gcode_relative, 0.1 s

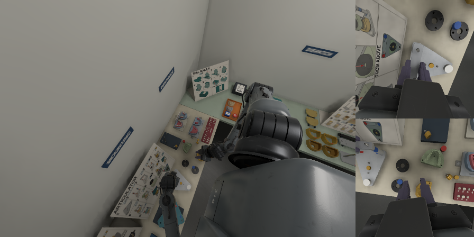R 135 -279 145, 40 12 -91, 29 -96 0, 27. L 232 -79 102, 0 -21 -98, -100 -3 0, 21. Base. Camera 188 -58 1019, 21 -43 -88, -90 -43 0

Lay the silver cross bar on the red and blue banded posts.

T2 G91 G1 X0.0 Y0.0 Z0.0 A0.0 B0.0 C0.0 S32.1
